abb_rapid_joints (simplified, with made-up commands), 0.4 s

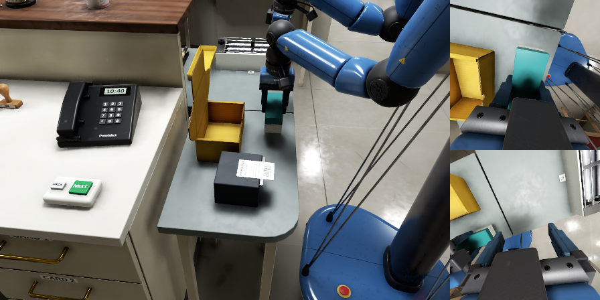R joints 2 1 115 -3 -109 -3, 453 -238 195, 13 -5 -99, 0 -100 5, 94. L joints -38 11 84 0 -95 -43, 416 -47 92, 0 0 -100, -99 -16 0, 49. Torso joints 786. Base. Camera 315 800 657, 22 -72 -66, -96 -28 -2
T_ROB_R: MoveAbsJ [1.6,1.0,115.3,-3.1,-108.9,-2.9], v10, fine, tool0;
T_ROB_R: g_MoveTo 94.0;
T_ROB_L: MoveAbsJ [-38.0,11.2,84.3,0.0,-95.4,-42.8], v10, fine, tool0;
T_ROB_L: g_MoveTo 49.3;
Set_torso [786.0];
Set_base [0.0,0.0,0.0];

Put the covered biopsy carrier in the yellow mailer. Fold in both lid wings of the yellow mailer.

T_ROB_L: MoveAbsJ [-31.2,15.4,85.8,0.1,-101.1,-49.6], v200, fine, tool0;
T_ROB_L: g_MoveTo 41.5;
Set_base [0.0,-0.1,0.0];
